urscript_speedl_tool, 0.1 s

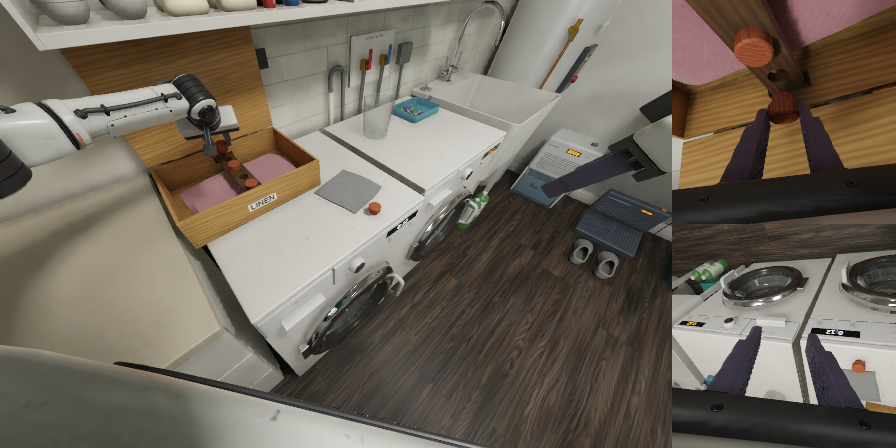R 371 223 284, 9 86 50, -89 29 -34, 52. L -354 356 637, -29 72 63, -91 0 -42, 34. Base. Camera 483, 0 76 65, 100 0 0

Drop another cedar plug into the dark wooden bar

speedl(in_tool([0.000, 0.000, 0.000, 0.00, 0.00, 0.00]), a=5) # right
rq_move(151) # right
speedl(in_tool([0.025, -0.008, 0.020, 0.00, 0.00, 0.00]), a=5) # left
rq_move(198) # left
set_base([0.000, 0.000, 0.00])
